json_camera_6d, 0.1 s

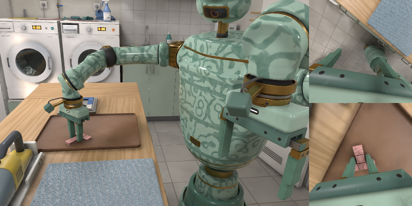R -291 122 900, -3 93 36, -81 -23 53, 32. L 159 106 398, -3 93 36, -51 -33 79, 110. Base. Camera 469, 3 -93 -36
{"right": {"position": [-0.291, 0.122, 0.900], "rotation": [-0.580, 0.273, -0.767, -0.814, -0.233, 0.532], "gripper": 0.032}, "left": {"position": [0.159, 0.106, 0.398], "rotation": [-0.858, 0.158, -0.489, -0.513, -0.325, 0.795], "gripper": 0.110}, "base": [0.000, 0.000, 0.000]}

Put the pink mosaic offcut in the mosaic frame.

{"right": {"position": [-0.291, 0.122, 0.900], "rotation": [-0.580, 0.273, -0.768, -0.814, -0.233, 0.532], "gripper": 0.000}, "left": {"position": [0.159, 0.106, 0.398], "rotation": [-0.858, 0.157, -0.489, -0.513, -0.325, 0.795], "gripper": 0.110}, "base": [0.000, 0.000, 0.000]}
